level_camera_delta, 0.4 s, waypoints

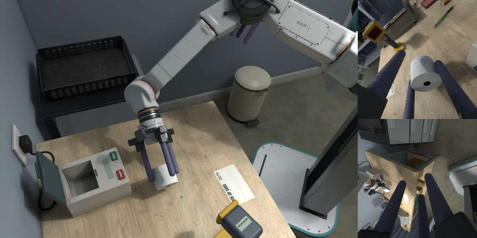R 250 615 935, -42 84 -34, 13 43 89, 49. L -1 730 419, 32 49 -81, -93 32 -17, 75. Camera 1694, 4 76 65, 100 -5 0

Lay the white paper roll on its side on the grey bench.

R500500500 L513512476477513481490
